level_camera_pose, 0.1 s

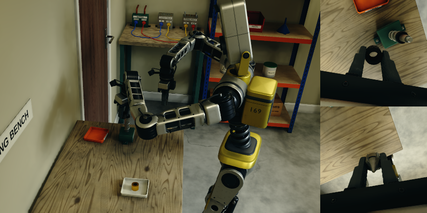R 72 872 1607, 0 100 0, 30 0 95, 25. L -122 892 1503, -17 97 16, 68 0 74, 29. Base. Camera 1927, 3 49 87, 100 -6 0
R518718652500600500530500595025 L470723626483597516568500574029 B500500500

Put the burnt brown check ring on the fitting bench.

R518718652500600500530500595000 L468733618483597516568500574000
